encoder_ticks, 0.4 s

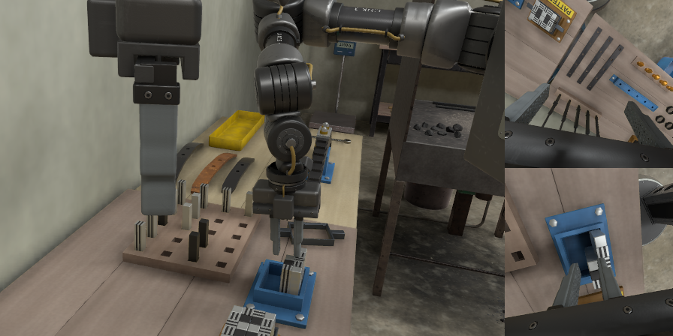R joints 93 34 -116 122 -66 -5 107, 397 -224 98, -9 4 -99, -92 38 10, 26. L joints 127 5 -129 67 -74 48 145, 614 156 406, 0 0 -100, 0 100 0, 110. Torso joints 807. Base. Camera 608 494 537, -17 -91 -36, -98 16 8
3104,2435,725,3437,1302,1989,3270,26,3498,2102,576,2806,1206,2592,3701,110,807,0,0,2048

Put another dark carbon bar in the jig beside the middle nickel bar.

3131,2459,732,3390,1288,2026,3207,26,3497,2100,575,2803,1206,2593,3700,110,807,0,0,2048
